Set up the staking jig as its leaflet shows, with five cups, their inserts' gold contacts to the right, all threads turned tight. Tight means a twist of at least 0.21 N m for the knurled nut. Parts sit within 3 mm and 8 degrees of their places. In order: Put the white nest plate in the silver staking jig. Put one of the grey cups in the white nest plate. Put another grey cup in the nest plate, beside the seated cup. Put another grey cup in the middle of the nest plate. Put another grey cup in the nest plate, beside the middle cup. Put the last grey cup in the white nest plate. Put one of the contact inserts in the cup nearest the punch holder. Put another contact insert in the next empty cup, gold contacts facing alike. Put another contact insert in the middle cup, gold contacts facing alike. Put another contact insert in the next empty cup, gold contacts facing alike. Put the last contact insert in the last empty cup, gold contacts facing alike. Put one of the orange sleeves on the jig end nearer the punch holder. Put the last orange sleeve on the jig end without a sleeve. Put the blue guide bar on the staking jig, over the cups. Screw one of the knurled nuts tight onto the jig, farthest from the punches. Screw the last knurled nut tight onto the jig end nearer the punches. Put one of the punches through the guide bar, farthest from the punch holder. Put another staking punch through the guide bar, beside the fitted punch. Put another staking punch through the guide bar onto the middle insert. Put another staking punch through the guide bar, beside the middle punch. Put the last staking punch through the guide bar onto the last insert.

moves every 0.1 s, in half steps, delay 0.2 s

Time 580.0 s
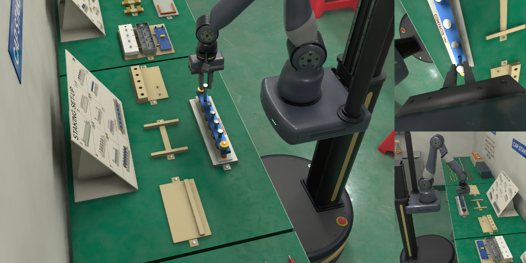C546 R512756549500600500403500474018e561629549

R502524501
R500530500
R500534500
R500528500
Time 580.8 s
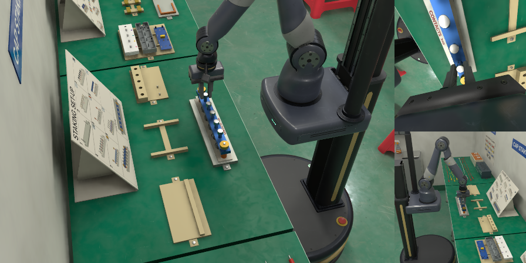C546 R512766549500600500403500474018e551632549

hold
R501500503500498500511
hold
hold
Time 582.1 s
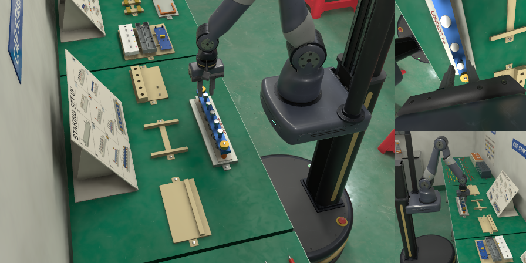C546 R512761549500600500404500473029e560629550

R524414548
R534438570
R541464584
R545484593
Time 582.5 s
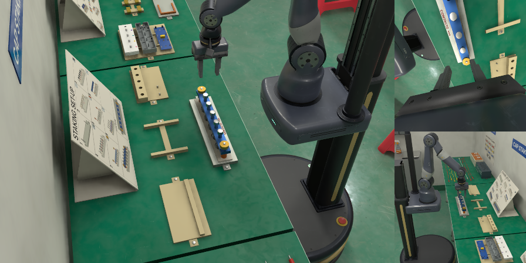C546 R516741557499600500404499474056e579624551

R546494598503500499500
R547500600
R547502599
R547502599
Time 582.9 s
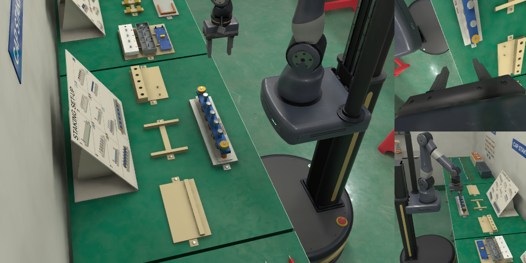C546 R525738578499600500403499474060e585624552

R547502599
R548502601
R546502596
R539504579
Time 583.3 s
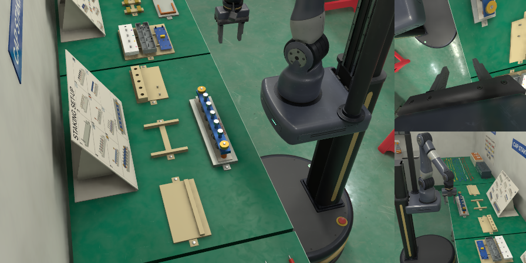C546 R535738599499600499403498474060e583624557

R528508559
R516506533
R506504516
hold
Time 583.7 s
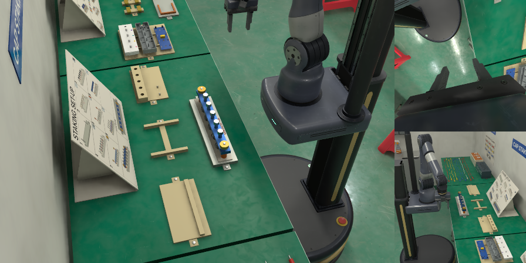C546 R543739615499600499403499474060e581625563

R502500501501502498500
hold
hold
hold
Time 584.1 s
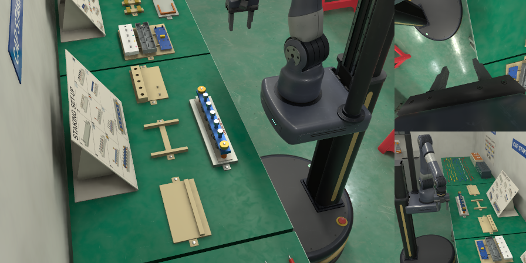C546 R543739616500600500403500475060e581625563

hold
hold
hold
hold
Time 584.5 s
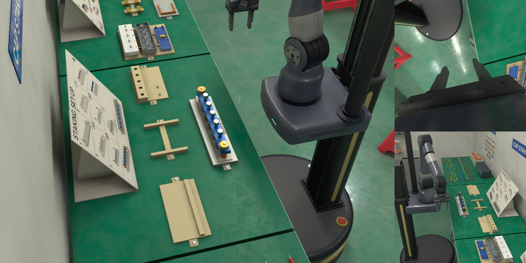C546 R543739616500600500403500475060e581625563

hold
hold
hold
hold
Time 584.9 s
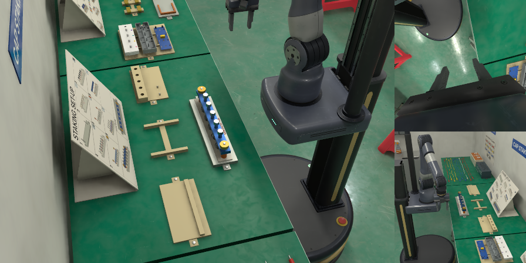C546 R543739616500600500403500475060e581625563

done
